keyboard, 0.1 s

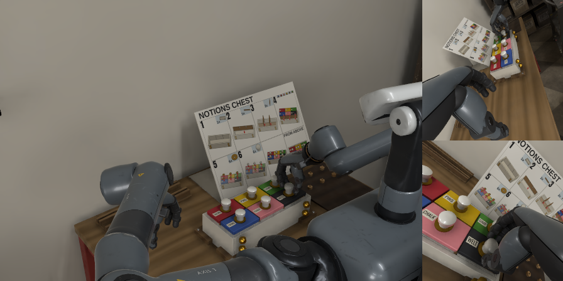R 228 819 1151, 1 100 0, -58 1 81, 29, tips 16 24 124, 26 69 124, 6 69 124, -13 42 61. L -112 727 845, 0 100 1, -44 0 -90, 66, tips 17 -6 124, 27 -88 125, 6 -88 125, -13 -40 67. Base. Camera 936, 0 50 87, 100 0 0

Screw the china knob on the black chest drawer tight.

R> f1 q9
